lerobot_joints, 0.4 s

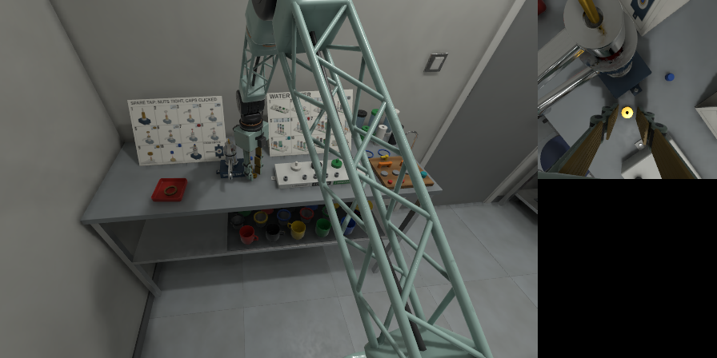R joints -13 50 94 0 36 -33, 850 186 27, 0 0 -100, 72 -70 0, 44. Torso joints 143. Camera 62 201 737, 72 -8 -69, -10 -99 0
{"j1.pos": -12.7, "j2.pos": 49.7, "j3.pos": 93.8, "j4.pos": 0.3, "j5.pos": 36.4, "j6.pos": -33.3, "grip.pos": 25, "t1.pos": 142.9}

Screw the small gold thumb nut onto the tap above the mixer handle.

{"j1.pos": -12.7, "j2.pos": 49.7, "j3.pos": 93.9, "j4.pos": 0.3, "j5.pos": 36.3, "j6.pos": -33.3, "grip.pos": 2, "t1.pos": 142.9}
